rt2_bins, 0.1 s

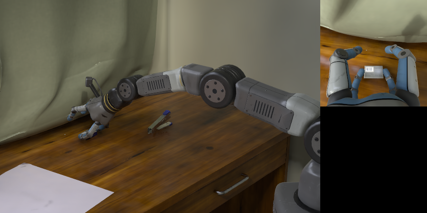R 603 -420 39, 65 -45 -61, -76 -34 -56, 70, tips 0 -42 123, 42 0 123, 0 42 123, -42 0 123. Camera 437 1030 631, -4 -94 -35, -100 4 -1

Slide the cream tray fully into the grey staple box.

0 128 128 128 128 128 128 100 128 128 128 128 128 128 128 128 128 127 128 128
